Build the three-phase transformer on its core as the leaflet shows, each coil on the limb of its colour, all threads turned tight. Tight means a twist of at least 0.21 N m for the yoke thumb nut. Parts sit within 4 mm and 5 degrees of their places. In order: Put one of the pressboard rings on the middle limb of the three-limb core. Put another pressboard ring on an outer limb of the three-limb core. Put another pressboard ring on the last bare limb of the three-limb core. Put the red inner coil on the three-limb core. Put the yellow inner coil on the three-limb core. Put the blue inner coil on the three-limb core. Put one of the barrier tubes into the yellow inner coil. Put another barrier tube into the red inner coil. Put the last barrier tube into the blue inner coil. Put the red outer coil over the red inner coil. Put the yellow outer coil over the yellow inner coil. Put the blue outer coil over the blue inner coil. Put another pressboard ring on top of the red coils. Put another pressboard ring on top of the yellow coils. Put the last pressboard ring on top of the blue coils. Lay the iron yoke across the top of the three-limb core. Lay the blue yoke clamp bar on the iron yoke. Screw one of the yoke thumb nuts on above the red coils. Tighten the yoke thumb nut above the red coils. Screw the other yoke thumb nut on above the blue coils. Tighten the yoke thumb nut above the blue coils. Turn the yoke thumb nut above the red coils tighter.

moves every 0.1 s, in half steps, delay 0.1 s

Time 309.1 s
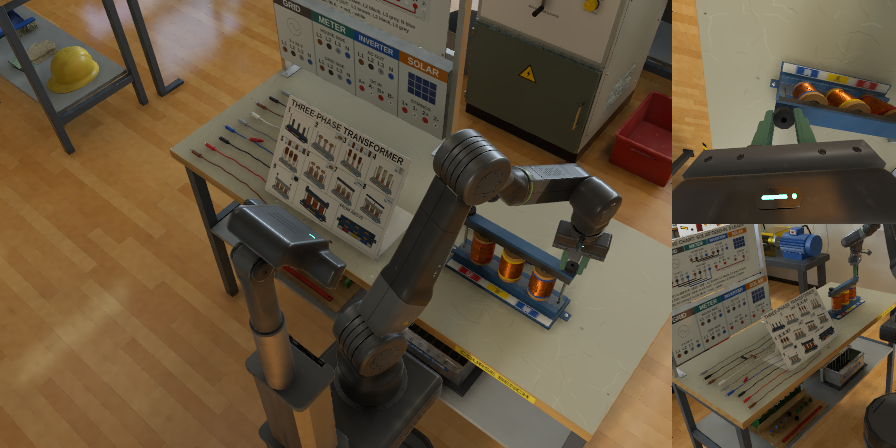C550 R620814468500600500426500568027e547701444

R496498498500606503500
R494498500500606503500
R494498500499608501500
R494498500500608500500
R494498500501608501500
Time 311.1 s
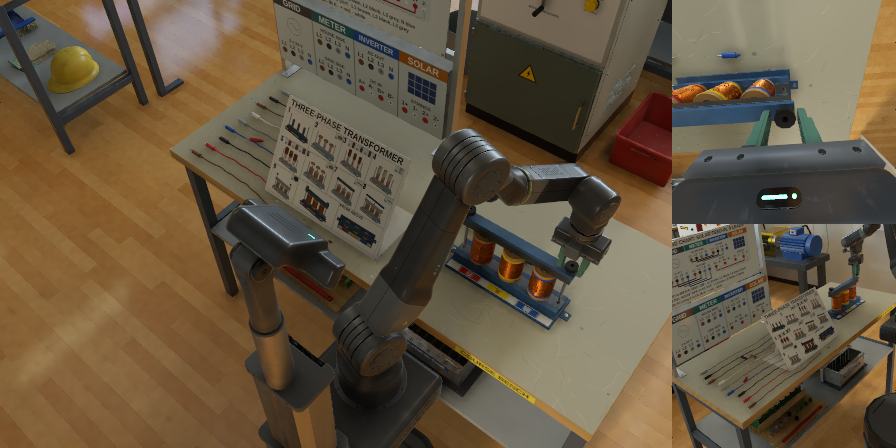C550 R619814468500600500576500435037e547701444

R499500499500454500500
R499498499500414500500
R497498500500396500500
R497498500500392500500
R496498498501392501500
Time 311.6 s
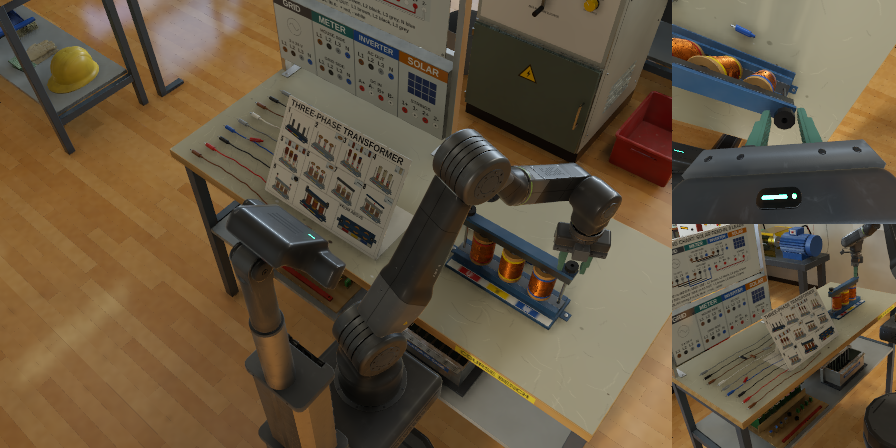C550 R619814468500600500600500492037e547702444

R497498497501392501500
R499498499500392500500
R497498500500392500500
R497498500501392499500
R499498499501394499500
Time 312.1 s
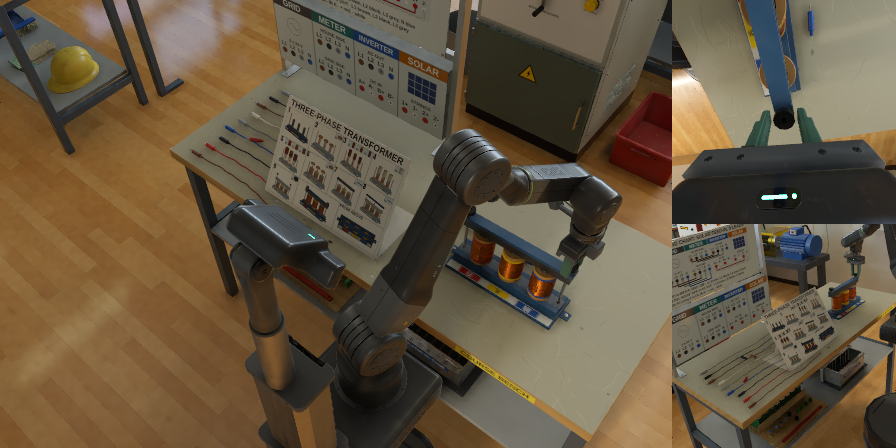C550 R619814468499600500559500581037e547702444

R497498497500394500500
R497498500500392500500
R497500500500392500500
R497500500500392500500
R497498500500392500500
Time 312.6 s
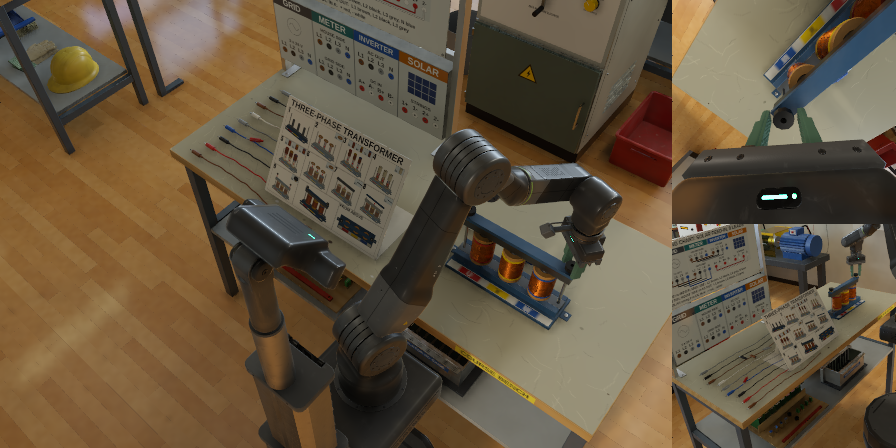C550 R619814468499600500464500593037e548702444

R499498499500392500500
R497498497501392499500
R496498498501392499500
R497498500500392500500
R497498500500392500500
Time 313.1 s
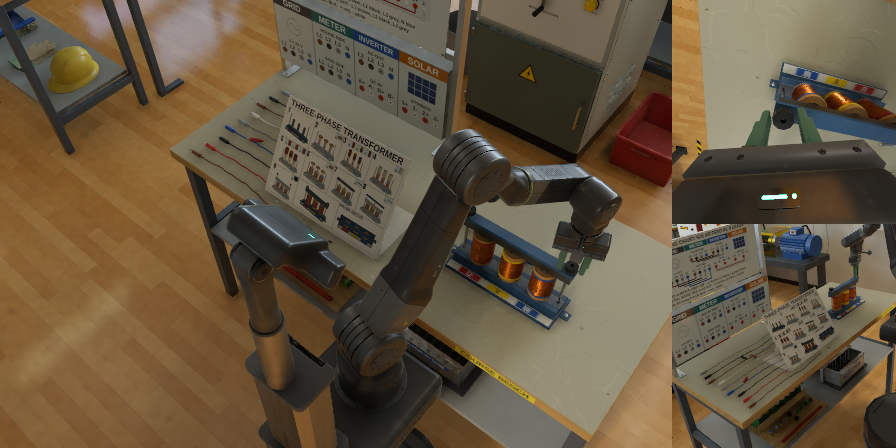C550 R619814468499600500402499519037e548702444

R499498499500394500500
R499498499501394499500
R497498500501392499500
R496498498500392500500
R497498500500392500500
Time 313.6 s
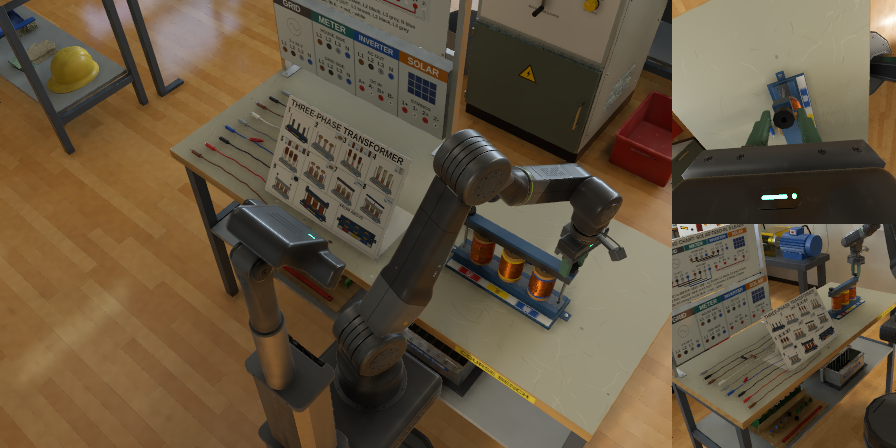C550 R619814468499600500432500427037e548702444

R499498499501392499500
R499498499501392499500
R496498498500400500500
R497500500500438500500
R497500500500478500500
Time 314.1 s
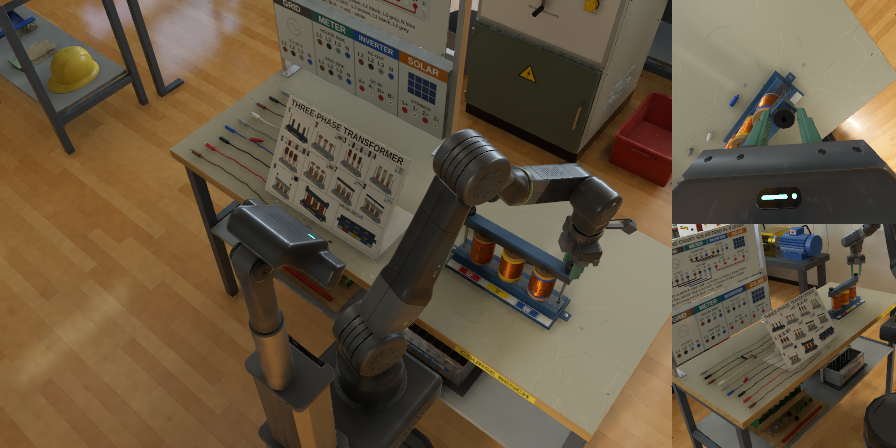C550 R619814468499600500520500402037e548702444

R499498499
R499498499501500499462
hold
R496498498500500500500
hold
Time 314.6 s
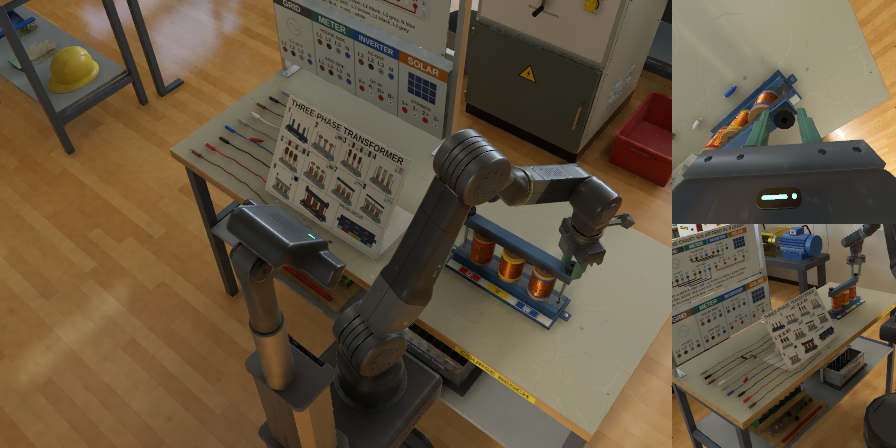C550 R620814467500600501524501403028e548702444

hold
hold
R497498500500546500500
R497498500500590500500
R497498500500606500500
R497498500499608501500
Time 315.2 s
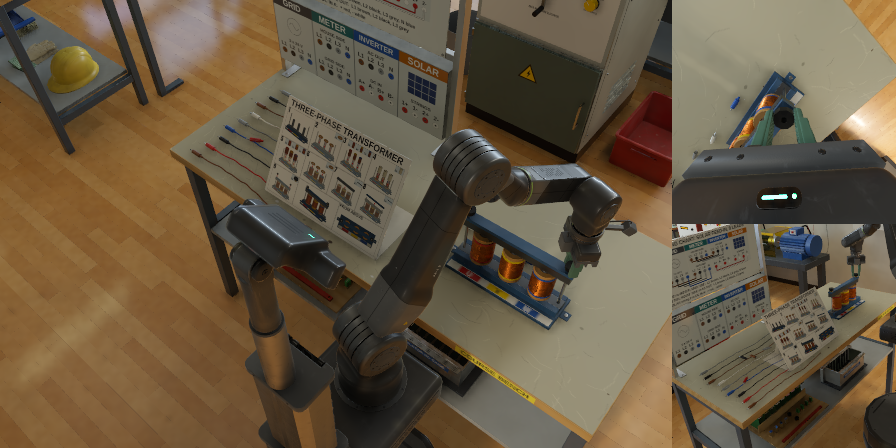C550 R620814468500600501481501402027e547701444

R497498500499608501500
R497498500499608501500
R497496500499608501500
R496496498499608501500
R496496498499608501500
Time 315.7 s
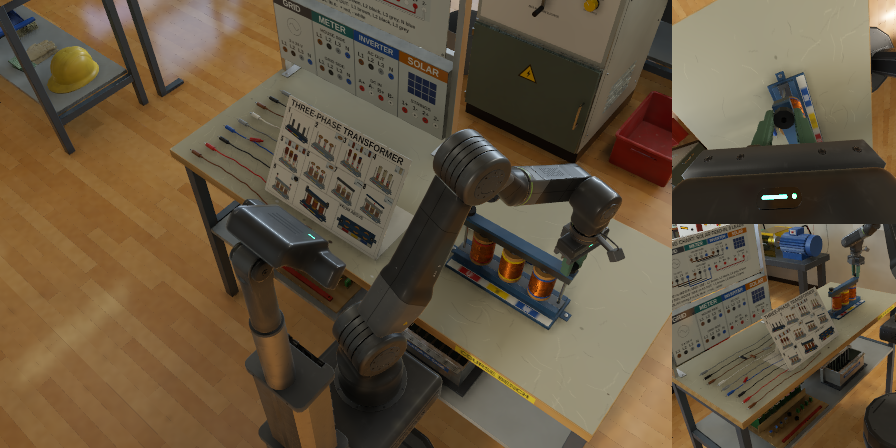C550 R620814468500600501407500464027e547701444

R496496498499608501500
R496496498499608501500
R496496498499608501500
R496496498500608503500
R496496498501608501500
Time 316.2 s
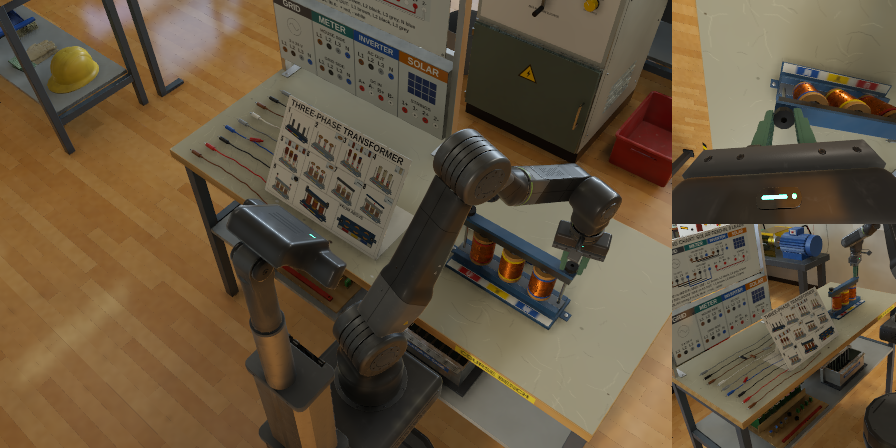C550 R620814468500600500420500560027e547702444

R494496500501608501500
R494496500501608501500
R494496500501608501500
R494496500501608501500
R494496500501608501500
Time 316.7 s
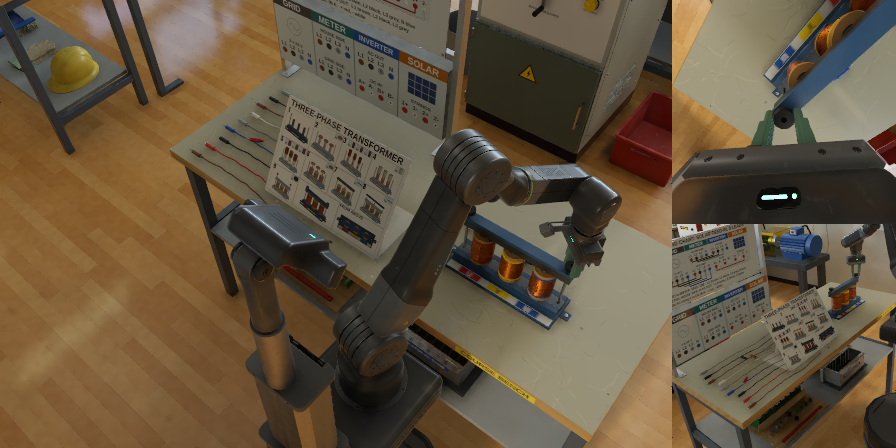C550 R620814467500600500508500600027e547702444

R494496500501608501500
R494496500501608501500
R494496500501608501500
R494496500501608501500
R496496501500608500500
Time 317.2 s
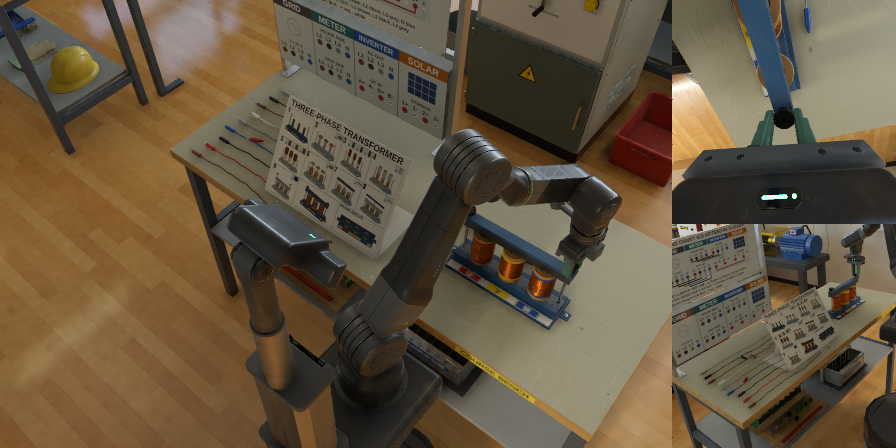C550 R620814467500600500589500546027e548702444

R496496501500608500500
R496496501500608500500
R496496501500608500500
R496496501500600500510
R496496501500562500500
